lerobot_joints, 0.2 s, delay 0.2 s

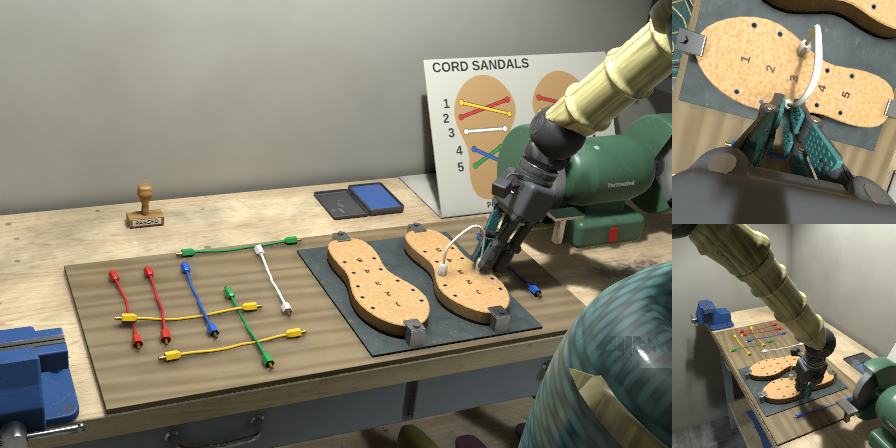R joints 147 33 -12 104 0 -38 77, 684 -475 909, 11 33 -94, 96 -28 1, 11. Torso joints 589. Camera -190 627 1652, 67 -58 -46, -62 -78 8
{"j1.pos": 147.0, "j2.pos": 33.2, "j3.pos": -11.8, "j4.pos": 103.7, "j5.pos": 0.4, "j6.pos": -38.5, "j7.pos": 76.8, "grip.pos": 10, "t1.pos": 588.6}

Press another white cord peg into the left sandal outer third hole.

{"j1.pos": 147.1, "j2.pos": 32.8, "j3.pos": -12.0, "j4.pos": 104.1, "j5.pos": 0.3, "j6.pos": -37.9, "j7.pos": 76.9, "grip.pos": 23, "t1.pos": 588.0}
